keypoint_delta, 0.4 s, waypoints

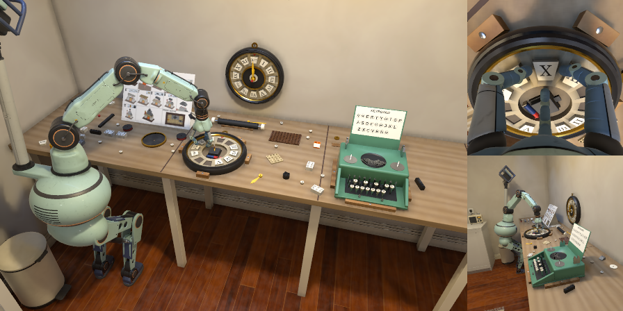R -170 1040 1495, -3 100 5, 97 2 25, 48, tips 0 -32 146, 30 17 146, -26 15 146. Base. Camera 1858, -1 60 80, 100 2 0

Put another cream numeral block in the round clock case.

R500471500490499497509499502t500496500i502501500m495503500 B500500500
